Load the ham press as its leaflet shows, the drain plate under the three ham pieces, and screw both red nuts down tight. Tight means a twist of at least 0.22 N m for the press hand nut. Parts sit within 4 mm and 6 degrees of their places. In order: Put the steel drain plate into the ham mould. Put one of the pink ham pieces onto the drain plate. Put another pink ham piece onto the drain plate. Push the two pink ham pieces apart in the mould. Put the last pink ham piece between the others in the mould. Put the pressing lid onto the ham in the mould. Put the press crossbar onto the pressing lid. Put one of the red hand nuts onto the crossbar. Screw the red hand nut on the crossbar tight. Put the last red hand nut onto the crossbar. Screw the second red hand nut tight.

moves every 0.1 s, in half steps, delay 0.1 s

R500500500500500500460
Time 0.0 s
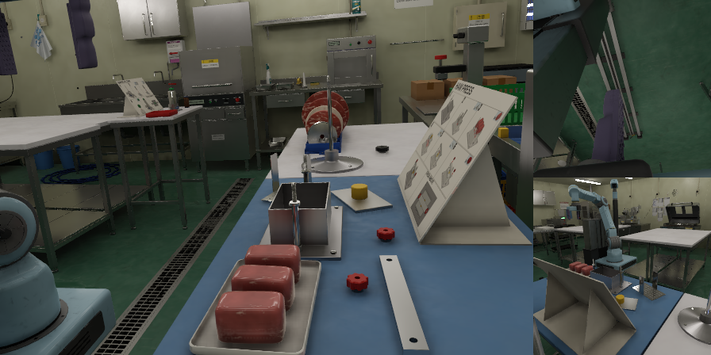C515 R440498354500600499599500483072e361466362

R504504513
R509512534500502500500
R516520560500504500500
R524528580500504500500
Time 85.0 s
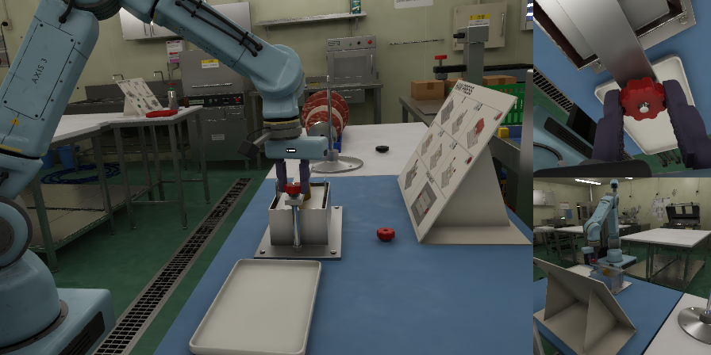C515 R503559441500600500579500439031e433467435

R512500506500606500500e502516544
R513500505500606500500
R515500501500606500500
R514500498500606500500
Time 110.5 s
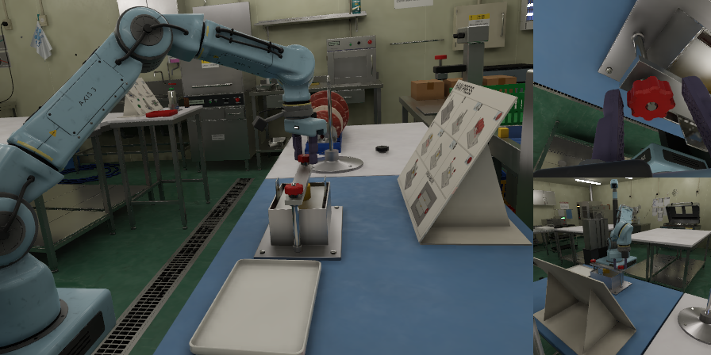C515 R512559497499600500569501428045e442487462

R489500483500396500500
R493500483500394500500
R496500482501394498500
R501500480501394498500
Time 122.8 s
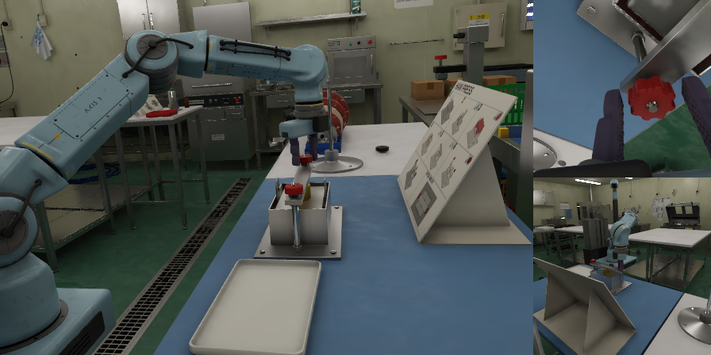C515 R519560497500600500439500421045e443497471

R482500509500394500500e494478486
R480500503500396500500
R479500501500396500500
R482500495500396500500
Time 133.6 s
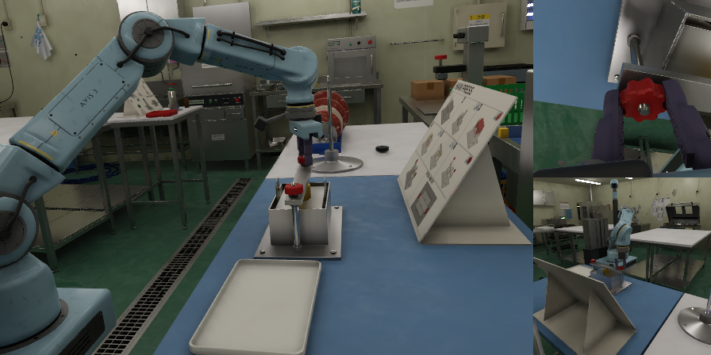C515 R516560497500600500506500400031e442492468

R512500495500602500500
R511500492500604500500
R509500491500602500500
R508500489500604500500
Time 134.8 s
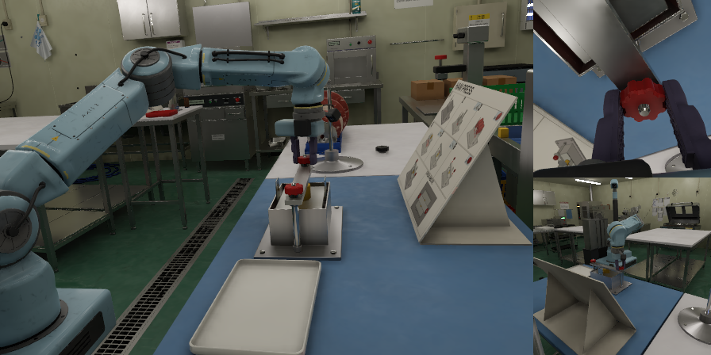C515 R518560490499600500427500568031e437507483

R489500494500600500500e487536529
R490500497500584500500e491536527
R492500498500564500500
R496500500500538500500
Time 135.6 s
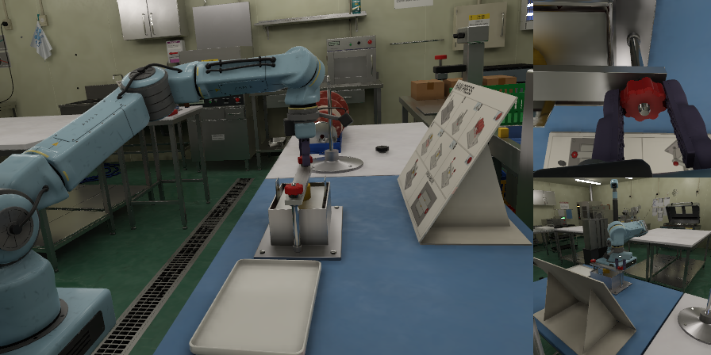C515 R516561489499600500494500600031e435514489

hold
hold
hold
hold
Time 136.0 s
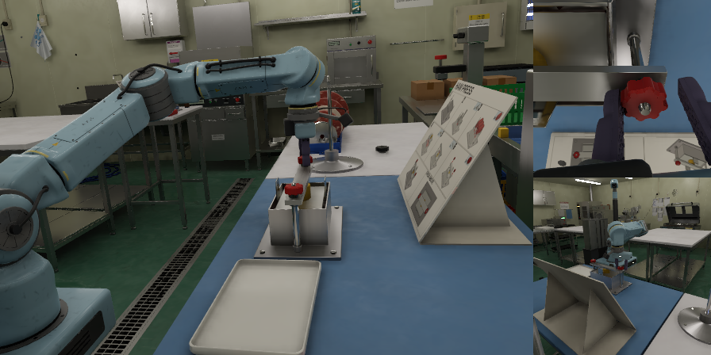C515 R516560489499600500495500600042e435514489

hold
R499488497
R499472493
R499450493
R498434495500500500530
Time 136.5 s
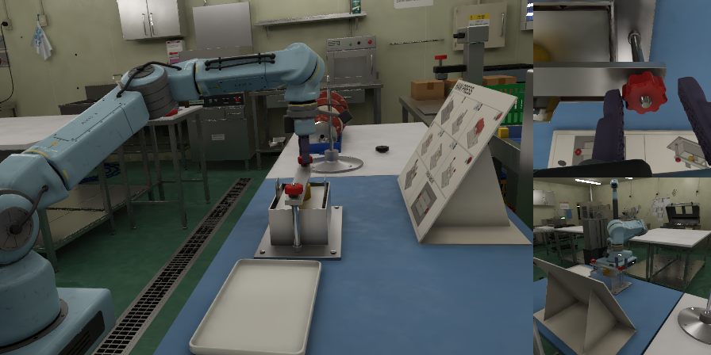C515 R516556488499600500495500600042e435511487

R483426489
R466426478
R450432470
R442440465
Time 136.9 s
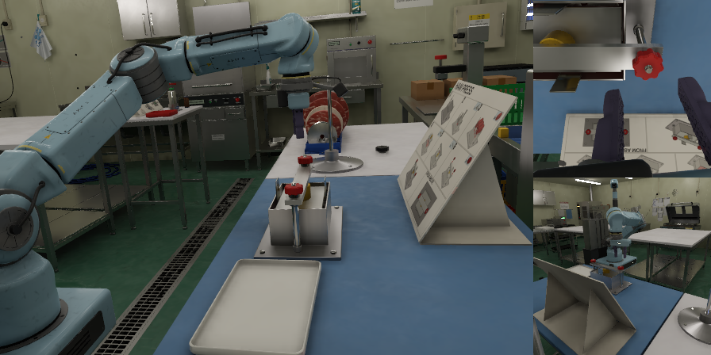C515 R511540485500600500495500600043e428499483

R443448466
R450456470
R463466476
R474478484
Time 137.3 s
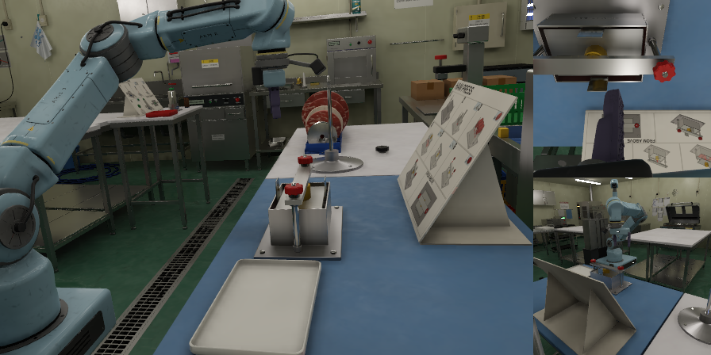C515 R499529478500600500495500600072e418490481

R489490492
hold
hold
hold
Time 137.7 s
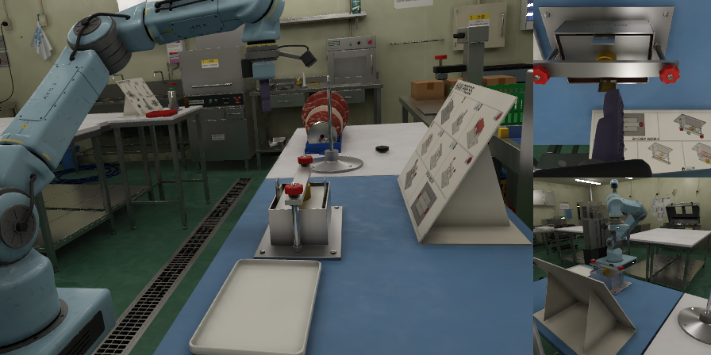C515 R497527476500600500495500600072e416488480

hold
hold
hold
hold
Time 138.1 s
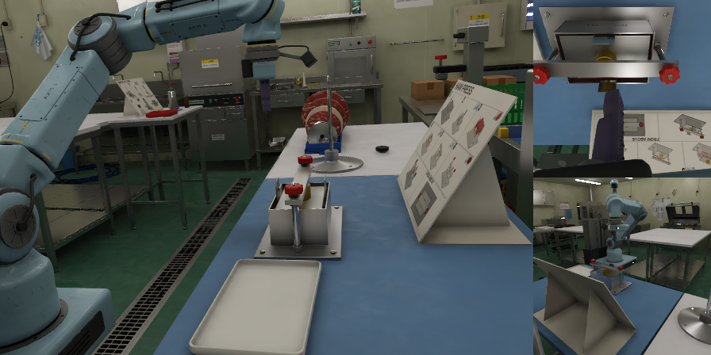C515 R497527476500600500495500600072e416488480

hold
hold
hold
hold
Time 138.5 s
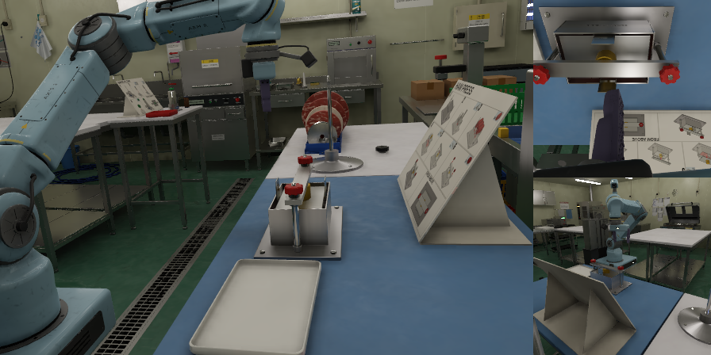C515 R497527476500600500495500600072e416488480

done
